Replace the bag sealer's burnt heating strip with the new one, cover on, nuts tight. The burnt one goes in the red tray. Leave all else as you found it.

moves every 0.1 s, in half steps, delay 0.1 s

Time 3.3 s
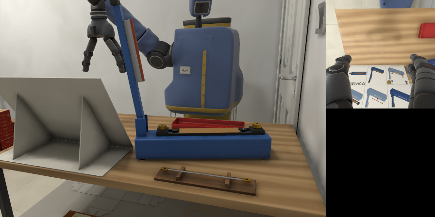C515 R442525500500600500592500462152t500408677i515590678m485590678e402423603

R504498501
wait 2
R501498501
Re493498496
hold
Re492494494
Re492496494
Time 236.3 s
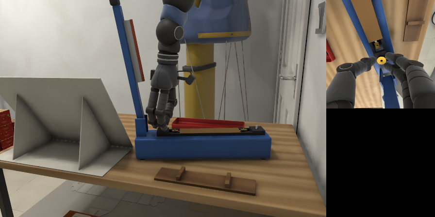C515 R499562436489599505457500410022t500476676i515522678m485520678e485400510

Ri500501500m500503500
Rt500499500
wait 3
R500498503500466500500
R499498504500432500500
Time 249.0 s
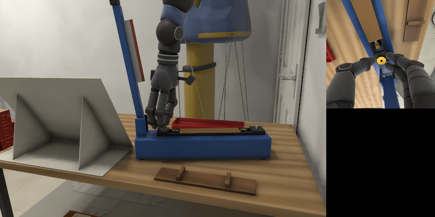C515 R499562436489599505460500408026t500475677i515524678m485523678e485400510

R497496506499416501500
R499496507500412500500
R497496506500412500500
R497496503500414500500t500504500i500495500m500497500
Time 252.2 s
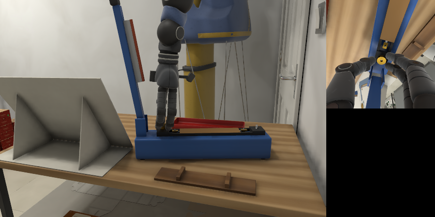C515 R498562436488599497522500402025t500475676i515523678m485523678e485395511

R497496503500420500500t500504500m500495500
R497496503499432499500i500495500
R497496503499456499500t500504500i500495500m500495500
R500496503500478500500t500499500i500499499m500495500
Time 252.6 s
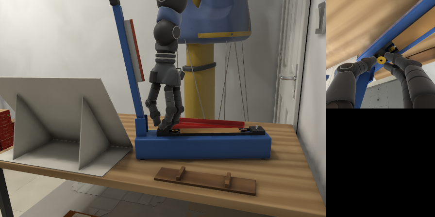C515 R498562436491599491570500429018t500478676i515519679m485519678e487389512

R500496503500496500500m500495500
R500496503499512499500t500502499i500497499m500499499
R500498503499538499500t500508498i500493498m500496498
R501498504500562500500
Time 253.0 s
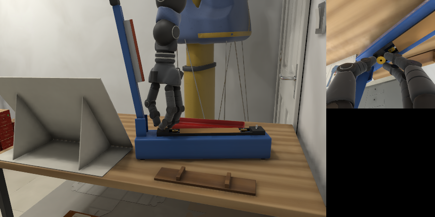C515 R498562436492599491569499427017t500478676i515518678m485517678e487389512

R503496503500576500500t500508498i500493498m500494498
R503496503500584500500t500509497i500492497m500493497
R501496501500588500500t500509496i500491497m500492497
R501498501500586500500t500511496i500490497m500491497
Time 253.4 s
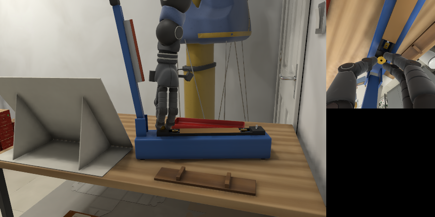C515 R498562436488599498517500401013t500480676i515517678m485516678e485394512

R501496501500578500500
R501496501500568500500t500508497i500493498m500493498
R501498501500544500500t500503499i500498499m500498499
R500496503500522500500t500499500i500501500m500501500
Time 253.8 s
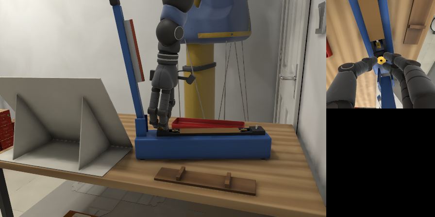C515 R499562436489599504463500407013t500480676i515516678m485516678e485399511

R500496503t500498500i500502500m500502500
R500498503500502500500t500497500i500503500m500503500
Rt500497500i500504500m500503500
Rt500497500m500503500
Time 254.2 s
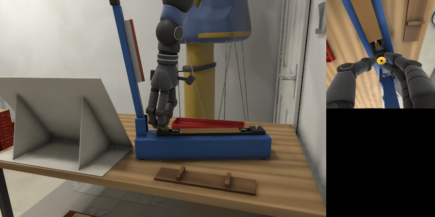C515 R499562436489599505457500410018t500478676i515519678m485519678e485400510

Rt500499500
Ri500502500m500503500
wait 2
R499496504499466501500t500499500i500501500m500501500
R499496504499430501500
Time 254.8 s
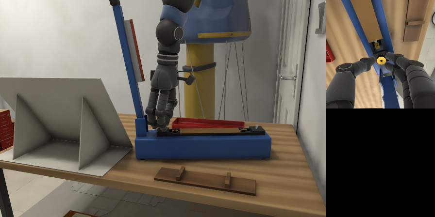C515 R499562436489599505457500410024t500476676i515523678m485523678e485400510

R500494506500416500500
R499496507500412500500
R497496506500410500500
R496496504500410500500t500503500i500496500m500496500
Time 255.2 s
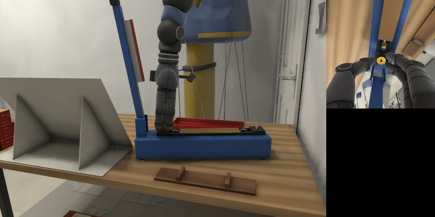C515 R499562436488599498515500401025t500475676i515523678m485523678e485395511

R497496503500418500500t500504500i500495500m500495500
R497496503500432500500t500504500i500495500m500495500
R499496504500456500500t500504500i500495500m500495500
R500496503499478499500t500504500i500495500m500495500
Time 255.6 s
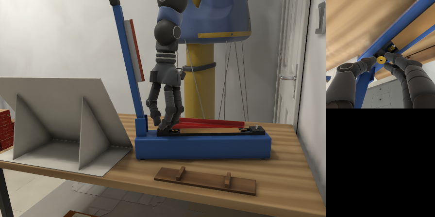C515 R498562436491599492569500427018t500478676i515519678m485519678e487389512

R500496503499496499500t500501499i500498499m500499499
R500498503500512500500t500506498i500495498m500496498
R500498503500538500500t500511495i500492496m500493496
R501496501499562499500t500512495i500491496m500491496
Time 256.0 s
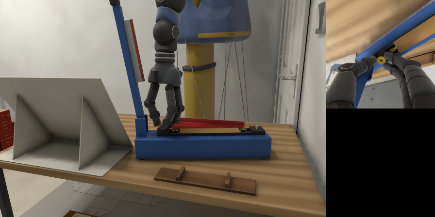C515 R498562436492599491573500431016t500479676i515518678m485517678e487389512

R503496503499578499500t500509496i500492497m500494498
R504496501500586500500t500510496i500491497m500494498
R503496500500590500500
R503496500500588500500
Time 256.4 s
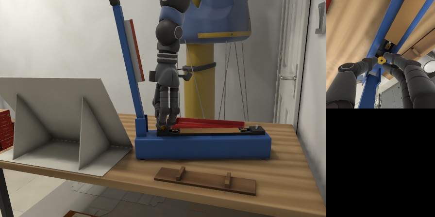C515 R498562436488599496526499403011t500482675i515516678m485515677e485394511

R501496501500580500500
R501496501500568500500t500507498i500494498m500496499
R501496501500546500500t500502499i500498499m500499499
R500496503500524500500t500499500i500501500m500501500
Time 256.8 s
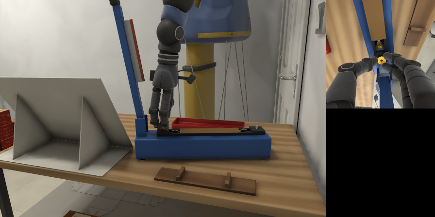C515 R499562436488599504467500406011t500482675i515516678m485515677e485399511

R500496503t500498500i500502500m500502500
Rt500497500i500503500m500503500
Rt500497500i500503500
Rt500498500m500502500
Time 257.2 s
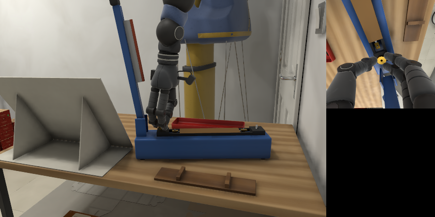C515 R499562436489599505457500410016t500479676i515519678m485517677e485400510

Rt500500499m500502500
R500498503499494499500t500501500m500501500
R499496504500466500500i500502500m500501500
R497496506500436500500t500499501m500501501
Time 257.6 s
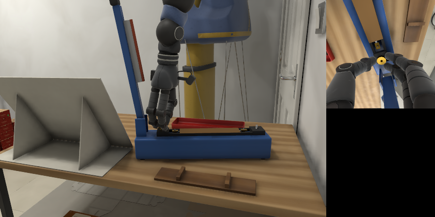C515 R499562436489599505462500408019t500478675i515521678m485520677e485400511

R499496504500418500500i500502500m500502501
R499496504500410500500
R497496506499408501500t500499500
R496496504499412501500t500503501i500496500m500497501
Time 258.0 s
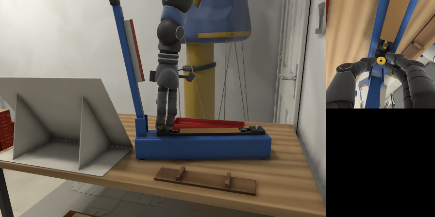C515 R498562436488599497523500403022t500477676i515523678m485521678e485395511

R499496504500420500500i500495500m500496501
R497496503500432500500t500504500i500495500m500495500
R497496503499454499500t500499500i500495500m500494500
R500498503499476499500i500499500m500497500
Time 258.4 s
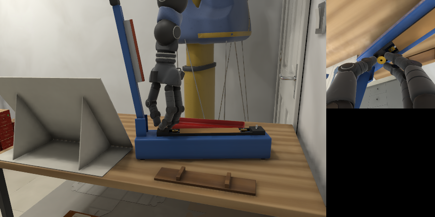C515 R498562436491599491572500430017t500479677i515519678m485518678e487389512

R500496503500496500500t500506498i500496499m500497499
R499496504500514500500t500512496i500494497m500495497
R500498503500538500500i500493497m500494497
R503496503499562499500i500493497m500492497
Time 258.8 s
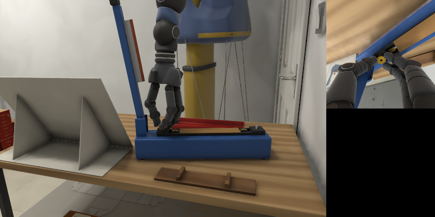C515 R498562436491599491570500429014t500481676i515518678m485516678e487389512

R503496503499578499500i500492497
R503496503500586500500t500510496i500491497m500491497
R503496500500590500500t500511496m500490496
R503496500500588500500t500512496i500491497
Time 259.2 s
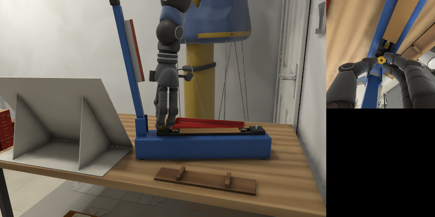C515 R498562436488599497518500402013t500481676i515517678m485516678e485394511

R501496501500580500500
R501496501500568500500t500509497i500493498m500493498
R501496501500546500500t500503499i500498499m500498499
R501498501499522499500t500499500i500501500m500501500
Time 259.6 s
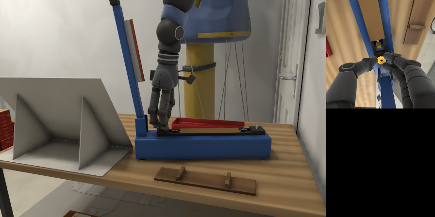C515 R499562436489599505463500407012t500481676i515517678m485516678e485399511

R500496503499508499500t500497500i500502500m500502500
R500496503t500497500i500504500m500503500
Rt500496500i500504500m500504500
Ri500504500
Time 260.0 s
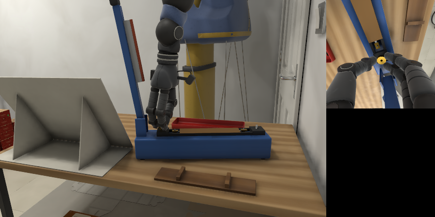C515 R499562436489599505457500410019t500478677i515520678m485519678e484400511

Rt500499500i500502500
Ri500501500m500503500
Rt500499500i500501500
Rt500499500
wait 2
R499498504500466500500
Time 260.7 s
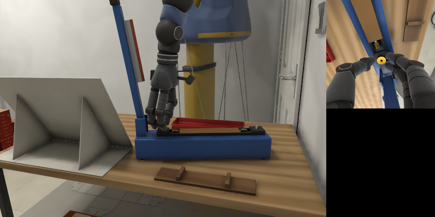C515 R499562436489599505457500410025t500475677i515523678m485523678e484400511

R499498504500430500500
R499496507499414501500
R499496507499410501500
R497496506500410500500
